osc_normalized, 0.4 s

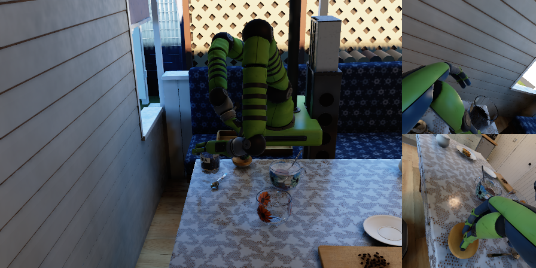R 215 438 49, 0 0 -100, -74 67 0, 15, tips 15 27 147, 23 55 143, 5 58 144. L 318 526 103, 18 -81 -56, -98 -16 -9, 104, tips 15 18 143, 23 -100 143, 6 -101 143. Camera 201 1884 724, 11 -92 -37, -99 -10 -5

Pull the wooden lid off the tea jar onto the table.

[-0.002, 0.004, -0.040, 0.000, 0.000, 0.000, 1.00, 0.000, 0.000, 0.000, 0.000, 0.000, 0.000, 0.000, 0.000, 0.000, -0.036, 0.096, 0.067, 0.385, -0.018, -0.159, -0.76, 0.000, 0.000, 0.000, 0.000, 0.000, 0.000, 0.000, 0.000, 0.000]
